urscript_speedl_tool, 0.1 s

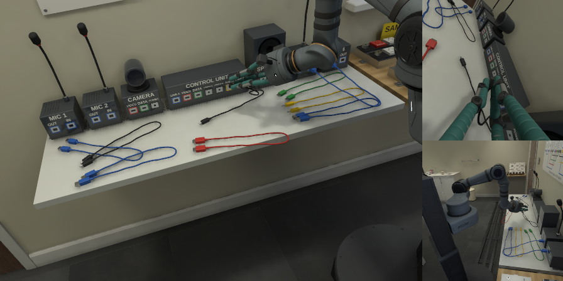R 24 517 930, -79 45 41, -40 -89 20, 16. Base. Camera 1389, -7 63 78, 99 11 0

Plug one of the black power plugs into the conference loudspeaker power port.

speedl(in_tool([-0.083, -0.040, -0.071, 0.01, -0.58, 0.30]), a=5)
rq_move(242)
set_base([0.000, 0.000, 0.00])
